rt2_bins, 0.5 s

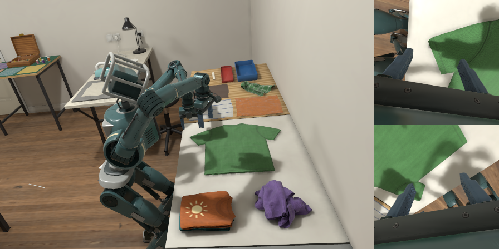R 412 -29 239, 0 0 -100, -43 -90 0, 82. L 305 180 81, 0 -1 -100, 100 2 0, 82. Base. Camera 519 -1228 950, -14 85 -51, 99 8 -14

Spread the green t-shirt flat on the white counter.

0 125 101 79 129 127 61 87 128 128 116 128 128 129 86 128 128 128
